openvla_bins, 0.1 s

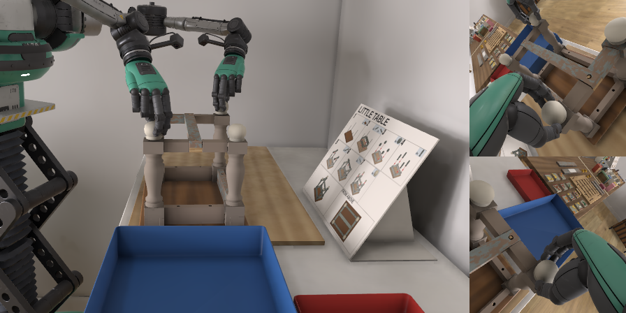R -164 -62 950, -2 96 29, 49 27 -83, 32, tips 14 23 124, 23 68 125, 6 71 125, -10 43 56, -22 42 51. L -33 -142 1249, -3 96 26, 23 -25 94, 32, tips 16 -23 124, 24 -71 126, 6 -69 125, -10 -43 55, -22 -42 51. Base. Camera 459, 4 -96 -27

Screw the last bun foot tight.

128 128 128 127 163 138 46 128 128 128 128 128 128 128 128 128 128 128 128 128 128 128 128 128 128 126 163 138 47 128 128 128 128 128 128 128 128 128 128 128 128 128 128 128 128 128 128
